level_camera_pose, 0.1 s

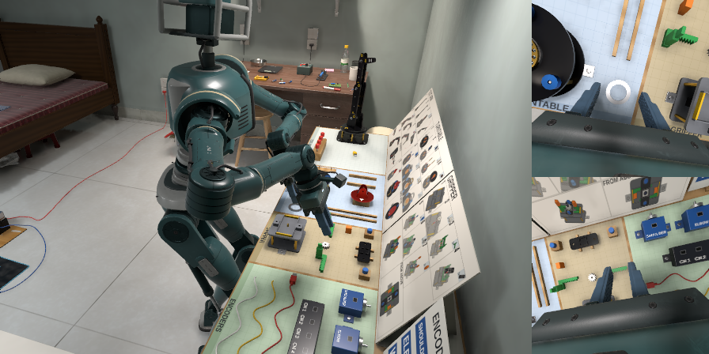R 173 612 828, 40 91 -13, -30 -1 -96, 27. L 121 710 1148, 35 93 -9, -27 0 -96, 65. Base. Camera 1547, 1 49 87, 100 -2 0
R543653457540591487470499404027 L530677537535593491473500404065 B500500500

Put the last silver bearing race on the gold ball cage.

L530681536534594490471500404065
